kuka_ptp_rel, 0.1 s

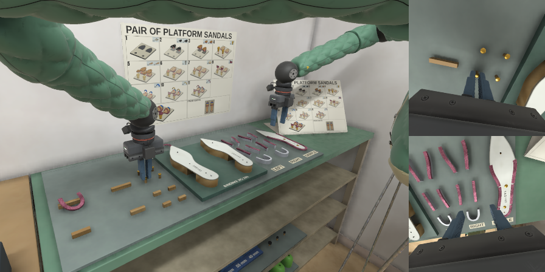R joints 98 66 -122 128 -103 68 -105, 570 -324 131, 0 1 -100, -19 -98 -1, 58. L joints 91 45 -122 103 83 -60 49, 733 250 37, 0 0 -100, -19 -98 0, 9. Torso joints 786. Camera 172 621 441, 61 -70 -37, -74 -67 4

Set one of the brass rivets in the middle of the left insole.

R: PTP_REL {A1 -0.16, A2 -0.05, A3 -0.07, A4 -0.06, A5 -0.19, A6 -0.15, A7 0.06}
L: PTP_REL {A1 1.19, A2 0.17, A3 -0.25, A4 0.97, A5 0.55, A6 -0.47, A7 0.40}
L: GRIP(0.1)
SET_torso({t1 2.1})
